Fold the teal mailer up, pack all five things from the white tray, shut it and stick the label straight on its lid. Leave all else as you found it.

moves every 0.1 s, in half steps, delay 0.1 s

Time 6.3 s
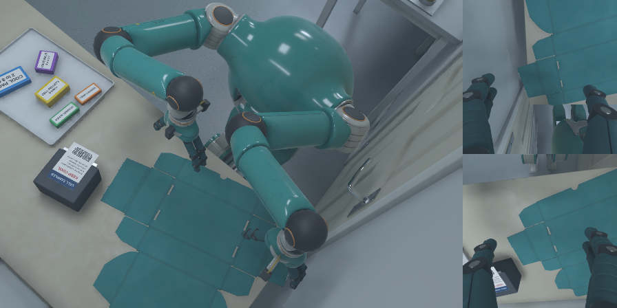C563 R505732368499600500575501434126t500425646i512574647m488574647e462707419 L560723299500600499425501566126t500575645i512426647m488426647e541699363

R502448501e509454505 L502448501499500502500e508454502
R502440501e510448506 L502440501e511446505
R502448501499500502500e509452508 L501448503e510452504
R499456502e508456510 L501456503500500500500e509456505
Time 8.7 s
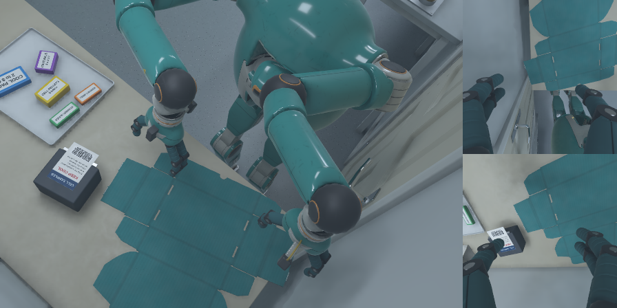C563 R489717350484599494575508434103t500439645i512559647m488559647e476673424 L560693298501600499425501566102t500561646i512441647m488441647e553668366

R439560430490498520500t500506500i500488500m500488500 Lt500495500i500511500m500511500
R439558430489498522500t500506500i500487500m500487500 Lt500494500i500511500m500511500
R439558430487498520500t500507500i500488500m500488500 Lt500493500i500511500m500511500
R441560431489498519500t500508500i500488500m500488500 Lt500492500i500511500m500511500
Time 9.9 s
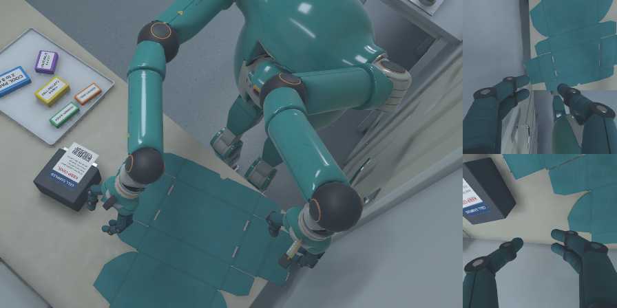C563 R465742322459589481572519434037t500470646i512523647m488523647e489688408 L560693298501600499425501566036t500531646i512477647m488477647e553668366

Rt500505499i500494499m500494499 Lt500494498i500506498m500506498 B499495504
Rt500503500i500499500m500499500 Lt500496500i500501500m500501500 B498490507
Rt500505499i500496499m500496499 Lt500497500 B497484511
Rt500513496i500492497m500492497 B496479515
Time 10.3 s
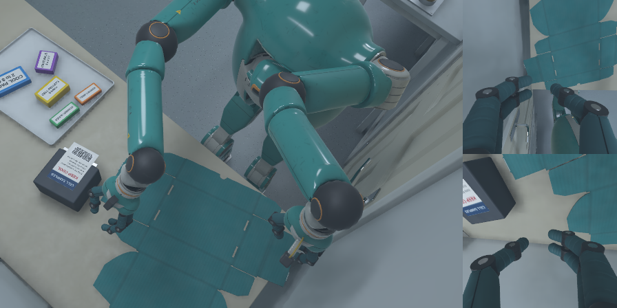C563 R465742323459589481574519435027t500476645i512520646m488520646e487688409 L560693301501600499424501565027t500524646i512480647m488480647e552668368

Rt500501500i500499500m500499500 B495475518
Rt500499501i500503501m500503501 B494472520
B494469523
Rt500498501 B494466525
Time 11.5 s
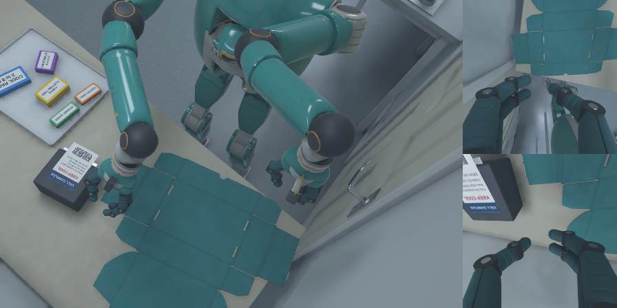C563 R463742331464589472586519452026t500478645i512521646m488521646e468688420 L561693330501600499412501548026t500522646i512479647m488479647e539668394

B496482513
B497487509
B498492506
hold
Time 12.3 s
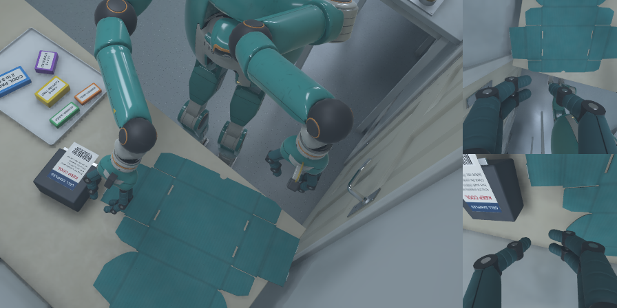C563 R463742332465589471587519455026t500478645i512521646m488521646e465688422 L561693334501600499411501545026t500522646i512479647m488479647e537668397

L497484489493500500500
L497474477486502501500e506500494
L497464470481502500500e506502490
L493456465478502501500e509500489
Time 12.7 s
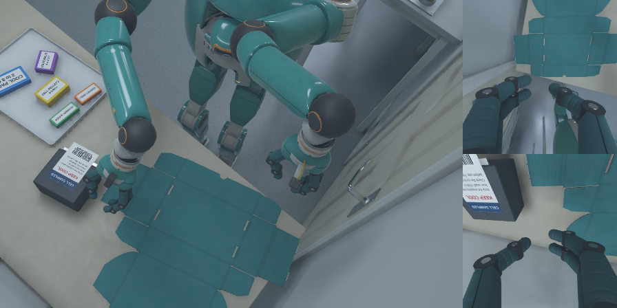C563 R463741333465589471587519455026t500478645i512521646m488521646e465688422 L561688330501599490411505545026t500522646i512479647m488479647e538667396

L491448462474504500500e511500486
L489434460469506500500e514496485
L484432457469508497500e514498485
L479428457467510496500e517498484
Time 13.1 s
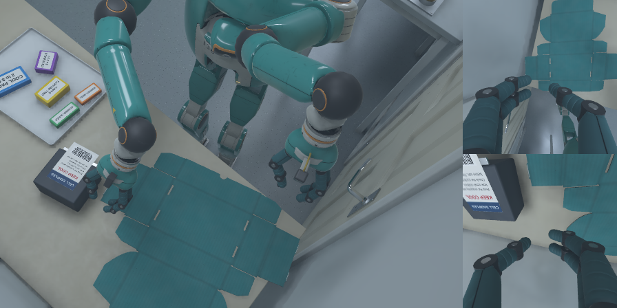C563 R463742333465589471587519455026t500478645i512521646m488521646e464689422 L558674320501595469413516547026t500522646i512479647m488479647e541667393

L476424459467510496500e518498483
L468424464468512495500e519498484
L461436467470514491500e519504481
L457438471471516489500e518502483
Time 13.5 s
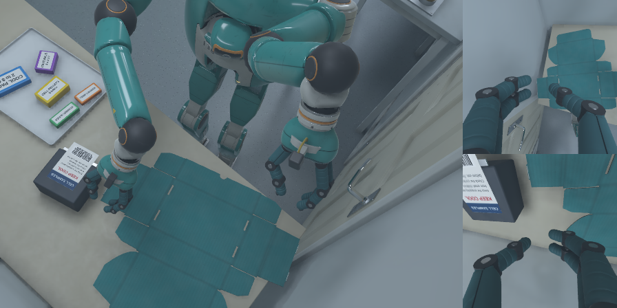C563 R463741333465589471587519455026t500478645i512521646m488521646e465688422 L551657312502585447419532549026t500522646i512479647m488479647e546666389

L453452474475518487500e519504481
L449468476481518486500e519506481
L450478479483516485500e520502482
L451498480489516484500e520508482
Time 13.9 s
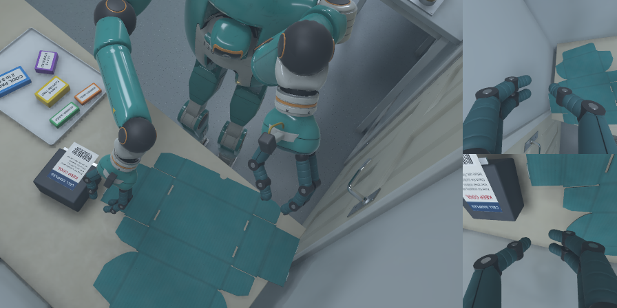C563 R463742333465589471587519455026t500478645i512521646m488521646e464688422 L540650306504576435430549552026t500522646i512479647m488479647e550667385

L456512480493514484500e520506482
L461528479499512483500e519508481
L469540478502510485500e518510483
L478548479506508487500e517510484
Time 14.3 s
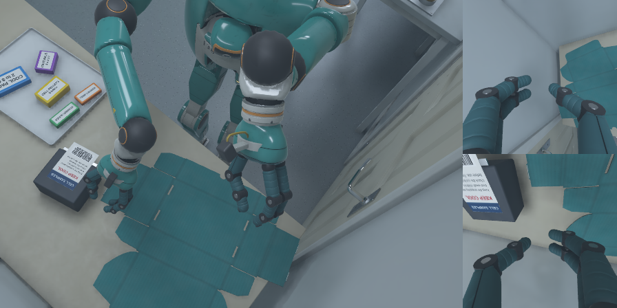C563 R463742333465589471587519455026t500478645i512521646m488521646e464689422 L532656301508574433443558558026t500522646i512479647m488479647e554668381

L488548481507506488500e517506487
L495560481510504487500e517510484
L500556481509502489500e516510486
L506552483510500492500e513506489
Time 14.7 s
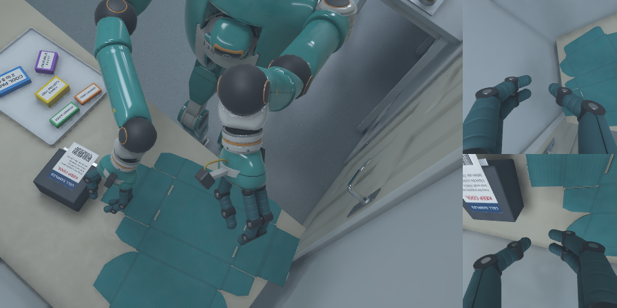C563 R463742333465589471587519455026t500478645i512521646m488521646e465688422 L530667297514577438450560563026t500522646i512479647m488479647e558670378

L508546486509498494500e512506491
L511538490509498494500e510506495
L510532492508498495500e508506495
L509522494e505504491
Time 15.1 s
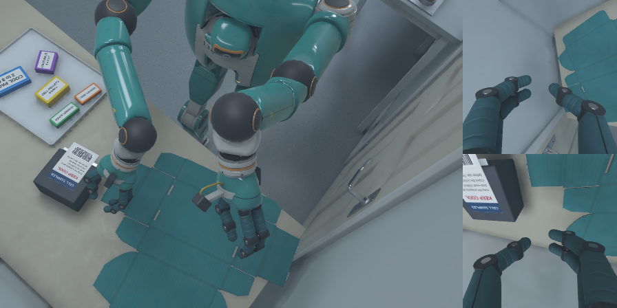C563 R463742333465589471587519455026t500478645i512521646m488521646e464689422 L532677295519580443452558566026t500522646i512479647m488479647e560671377

L507512497503500499500e504502498
L503506499e501498498
hold
hold
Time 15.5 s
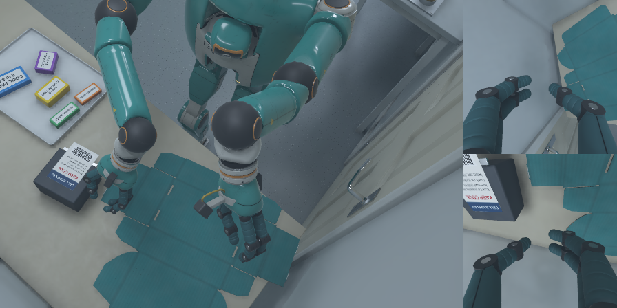C563 R463742333465589471587519455026t500478645i512521646m488521646e465689422 L533679294519581444452557567026t500522646i512479647m488479647e561672376

hold
hold
hold
hold
L498498499498502499500
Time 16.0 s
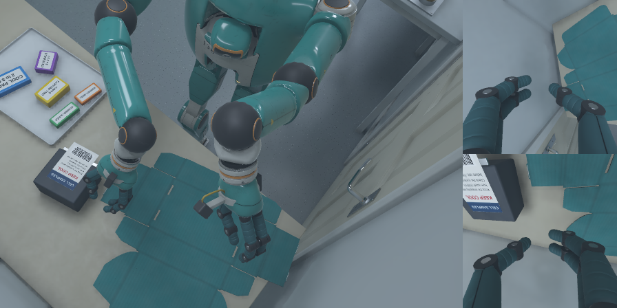C563 R463742333465589471587519455026t500478645i512521646m488521646e465688422 L533678294519581444452557567026t500522646i512479647m488479647e561671376

L498492496498506496500
L497486493494510494500
L494478491493516493500
L491476488490522489500e511496493
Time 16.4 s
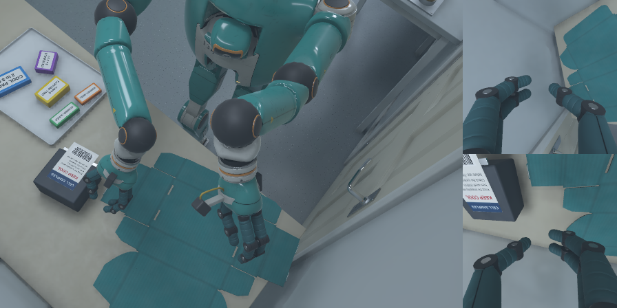C563 R463742333465589471587519455026t500478645i512521646m488521646e465688422 L532676293518578440460561568026t500522646i512479647m488479647e561671376

L489472487489526487500e516494493
L486472484487530483500e516496493
L481468486485534479500e514496492
L477470488485538475500e516496493
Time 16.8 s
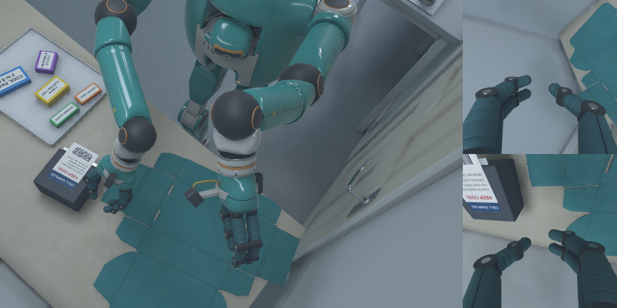C563 R463741333465589471587519455026t500478645i512521646m488521646e465688422 L529669289513570430484572568026t500522646i512479647m488479647e564670375

L474474489485542470500e518496490
L471480489486544466500e522496490
L467492492488546462500e522498490
L466500494490548459500e524496491
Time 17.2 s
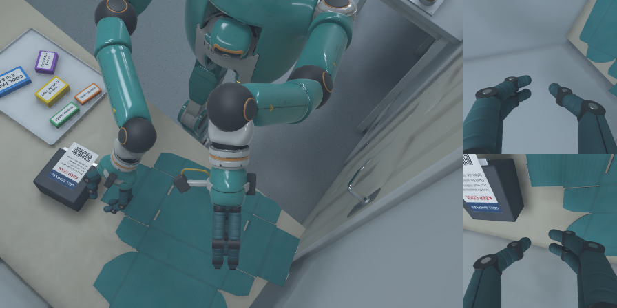C563 R463742333465589471587519455026t500478645i512521646m488521646e465688422 L522665287505560420526576559026t500522646i512479647m488479647e568669373

L468514495492548455500e527496491
L470532496494548452500e530498490
L474548496497548451500e531500488
L482560496500546451500e532500489
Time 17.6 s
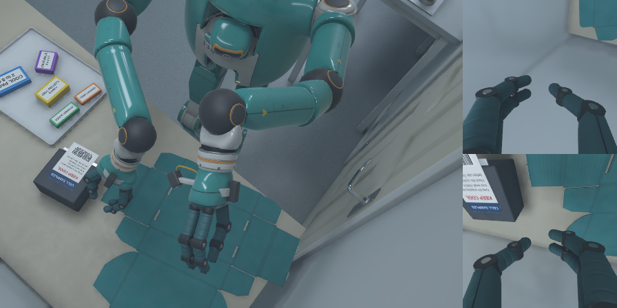C563 R463742333465589471587519455026t500478645i512521646m488521646e465688422 L515671286497556417570561538026t500522646i512479647m488479647e575669371

L490576496504546451500e531498488
L501586498509542451500e533498492
L513594498512540453500e532498494
L523604500514538457500e533500492
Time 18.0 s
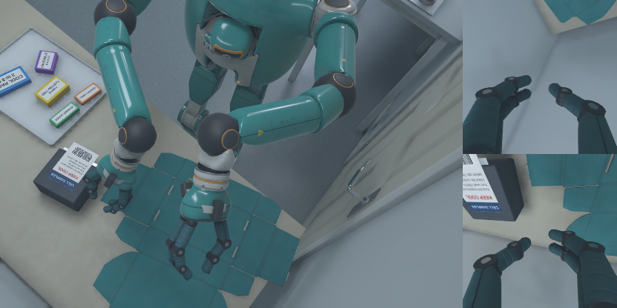C563 R463742333465589471587519455026t500478645i512521646m488521646e464688422 L515691285493563423595527513026t500522646i512479647m488479647e581669369

L532604501515534460500e534500495
L542604504517532464500e532502494
L548600506520528468500e531500495
L552592506519524472500e527500498
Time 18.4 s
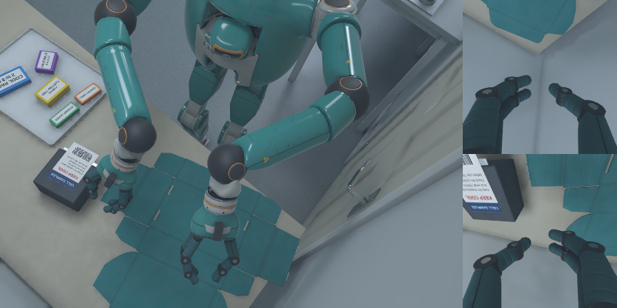C563 R463741333465589471587519455026t500478645i512521646m488521646e464688422 L524714286495574433600499491026t500522646i512479647m488479647e589669368

L553588509519520476500e525502497
L552572511517516480500e523498500
L549570511515514483500e520502498
L544554508513510487500e519500500
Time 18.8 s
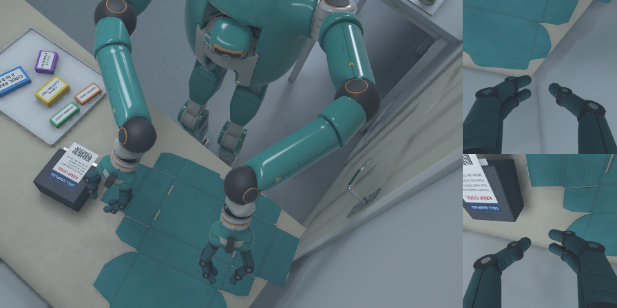C563 R463742333465589471587519455026t500478645i512521646m488521646e464688422 L536731289499582443596485477026t500522646i512479647m488479647e594669368

L539546510511508490500e513502498
L528532508509506494500e510502499
L517516503507504497500e506498501
L508514502e501502498
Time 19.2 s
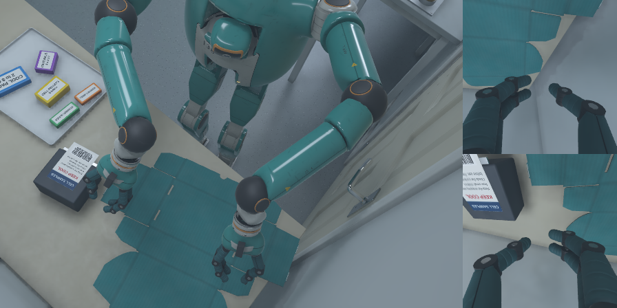C563 R463741333465589471587519455026t500478645i512521646m488521646e465688422 L543739290501586449594482471026t500522646i512479647m488479647e596669368

L502502501501500498500e503502499
Le500498500
hold
hold
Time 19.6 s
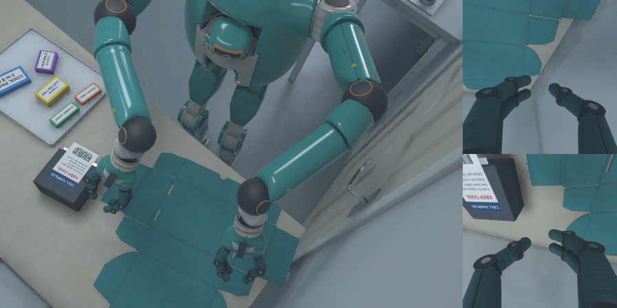C563 R463742333465589471587519455026t500478645i512521646m488521646e464689422 L543739291501586450594482471026t500522646i512479647m488479647e596669367

R500542500 L510532480
R502586501500502500500 L520566460
R503606499 L524584454500502500500
R501594498500502500500 L522576452
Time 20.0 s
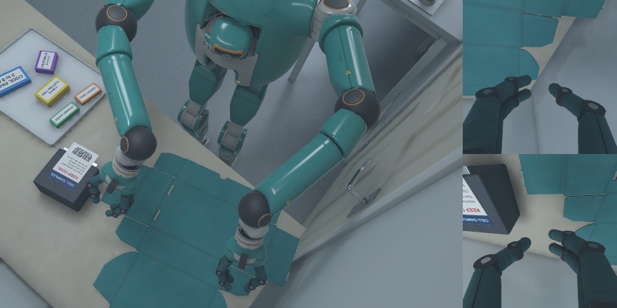C563 R464757333465589472587519454026t500478645i512521646m488521646e465697421 L546751284501587450594482470026t500522646i512479647m488479647e595678365

R501584503 L522578460
R501570503 L518580471
R500546500 L510570483e479550499
R502526501 L504556493e483534501
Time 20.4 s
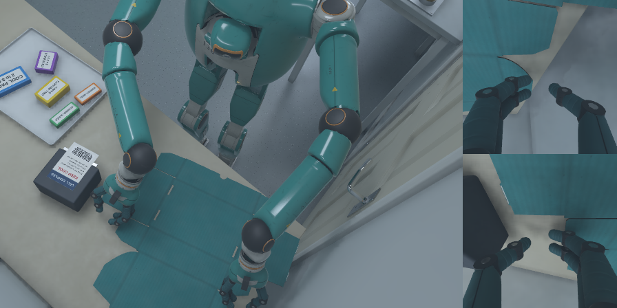C563 R464772333465590472586519453026t500478645i512521646m488521646e468706421 L550768277501587450594482470026t500522646i512479647m488479647e590692364

R499514502 L500536500
R501518503 L501524503
L500516500
R498516503i500503502 L501518498i500499500
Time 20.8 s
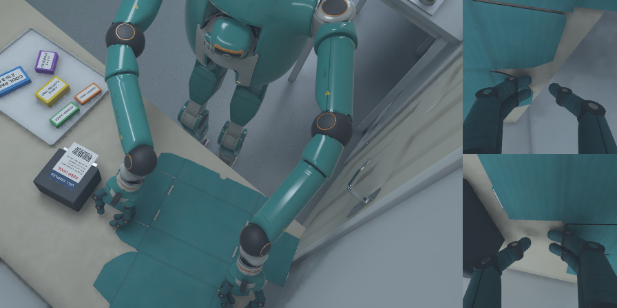C563 R464773333465589471586518453025t500478645i512518645m488521646e469706421 L550772277500586449594482470025t500522646i512481646m488479647e589695364

L503518499
Ri500505503 Li500496502
hold
Ri500506503 Li500494503
R498514503i500507504 L506512501i500493504
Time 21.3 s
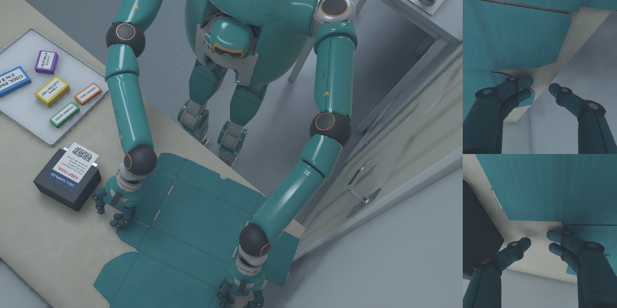C563 R464773333466589471586518453024t500478645i512518645m488521646e469707421 L549773277499586449594483470024t500522646i512482644m488479647e589696364

R501508510i500508504 L509508508
R503502518 L511502516501502498500i500492504
R508500529502502501500i500510504e468486511 L508502529501512498500i500491504
R514502534502506501500i500510504e469486512 L503502537499522497500
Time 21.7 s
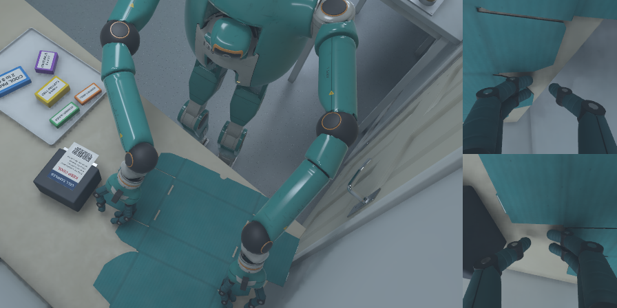C563 R465772336465589472586518452025t500478645i512519646m488521646e464705423 L551772280498586449593483466025t500522646i512481646m488479647e594692364

R518502536502508501500 L500502542499526497500i500491503
R518504539502508501500 L499504544501528498500i500492502
R520506540502508501500i500507502 L497504543501526498500
R520508540503510499500 L496506537501520498500
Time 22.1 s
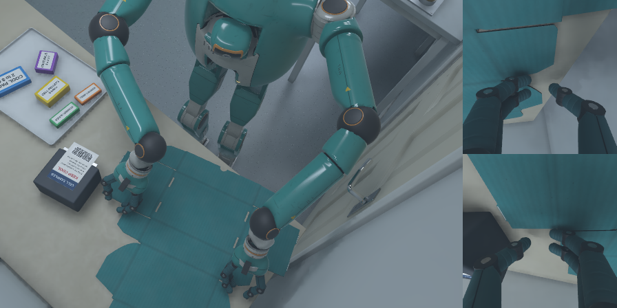C563 R469772344463589474583519447027t500478645i512522648m488521646e458703425 L550772289489586450584481449026t500522646i512479647m488479647e603686364

R520508540503510499500i500506501 L497506524503512499500
R522508541503508499500 Li500493501
R523508540503508499500
R521508539502510501500i500505500
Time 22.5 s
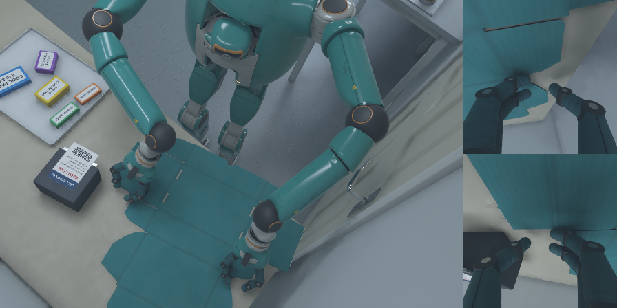C563 R473772353462589476579519442027t500478645i512523648m488521646e454703427 L550772292486586451581482445026t500522646i512478647m488479647e605685365

R520508540502510501500i500504500
R522508541503510499500i500503500e492496505 Li500494501
R522508541503508499500
R523506540503508499500i500502501 Li500495501
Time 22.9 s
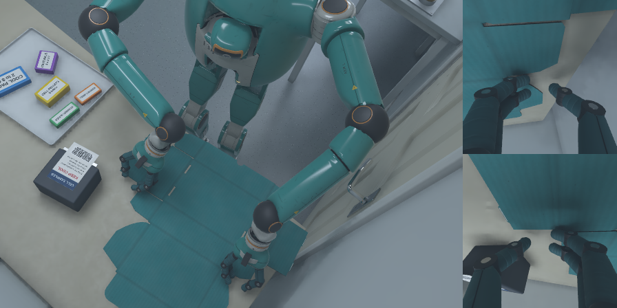C563 R477772361460589479575518436027t500478645i512524647m488521646e453702428 L550772292486586451581482445027t500522646i512477647m488479647e605685365

R521506539503510499500i500501501
R521506539502510501500 Li500496501
R518506532502508501500i500500501
R513504524 L500502500
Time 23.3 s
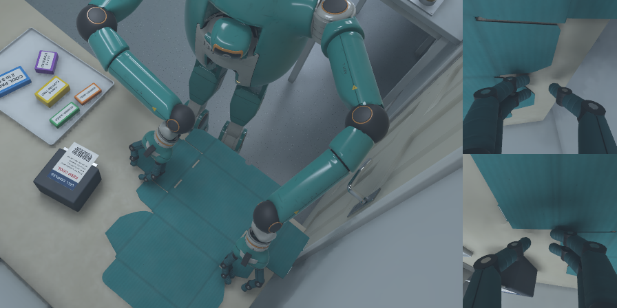C563 R482772368459589481570518431027t500478645i512523647m488521646e452703428 L550772292486586451581482445027t500522646i512477647m488479647e605685365

R503490511503502499500i500500501 L498488496i500497501
R495468497 L494470494e496480502
R494430491i500499499 L494440499i500502500e503462507
R497408498i500498499 L498426515503502499500i500504499
